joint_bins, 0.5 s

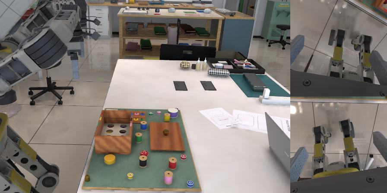R joints 126 36 -90 112 -55 98 -101, 323 -104 353, 0 0 -100, 0 -100 0, 110. L joints 135 47 -105 110 124 -97 61, 358 183 351, 0 0 -100, 0 -100 0, 110. Torso joints 357. Base. Camera 320 -1122 693, 24 88 -41, 97 -25 3

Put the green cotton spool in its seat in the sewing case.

129 129 129 130 129 128 130 255 130 129 129 130 129 128 130 255 128 211 128 128
